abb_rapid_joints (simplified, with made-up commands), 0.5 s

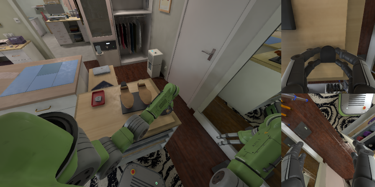R joints 33 -17 88 46 108 162 -15, 425 -421 105, 0 0 -100, 0 100 0, 126, tips 18 -74 147, 18 74 147, -18 74 147, -18 -74 147. L joints -24 17 53 34 134 129 -79, 562 -13 24, 0 0 -100, 56 -83 0, 35, tips 19 25 147, 18 -27 147, -18 -28 146, -18 29 147. Torso joints 698. Base. Head 20 47. Camera 108 25 690, 64 23 -73, 34 -94 0
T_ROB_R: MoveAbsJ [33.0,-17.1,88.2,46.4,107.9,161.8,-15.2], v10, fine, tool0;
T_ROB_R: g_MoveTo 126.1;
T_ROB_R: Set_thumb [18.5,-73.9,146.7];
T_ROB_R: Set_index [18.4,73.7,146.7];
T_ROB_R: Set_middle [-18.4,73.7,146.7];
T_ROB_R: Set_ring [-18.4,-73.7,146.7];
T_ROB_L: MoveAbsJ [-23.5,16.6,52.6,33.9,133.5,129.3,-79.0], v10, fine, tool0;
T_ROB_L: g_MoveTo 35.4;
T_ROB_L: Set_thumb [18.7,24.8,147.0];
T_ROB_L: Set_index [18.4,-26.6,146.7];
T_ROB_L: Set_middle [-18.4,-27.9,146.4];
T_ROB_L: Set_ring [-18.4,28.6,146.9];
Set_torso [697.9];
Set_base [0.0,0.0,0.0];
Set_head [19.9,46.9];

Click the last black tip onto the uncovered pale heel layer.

T_ROB_R: MoveAbsJ [33.0,-17.1,88.3,46.3,107.8,161.8,-15.2], v10, fine, tool0;
T_ROB_R: Set_index [18.4,73.6,146.7];
T_ROB_R: Set_middle [-18.4,73.6,146.7];
T_ROB_R: Set_ring [-18.4,-73.6,146.7];
T_ROB_L: MoveAbsJ [-23.5,16.4,53.8,33.5,132.6,130.5,-79.9], v10, fine, tool0;
T_ROB_L: g_MoveTo 18.5;
T_ROB_L: Set_thumb [18.7,12.5,143.3];
T_ROB_L: Set_index [18.4,-9.6,141.7];
T_ROB_L: Set_middle [-18.4,-9.9,141.4];
T_ROB_L: Set_ring [-18.4,9.6,141.9];
Set_base [-0.2,0.2,0.0];
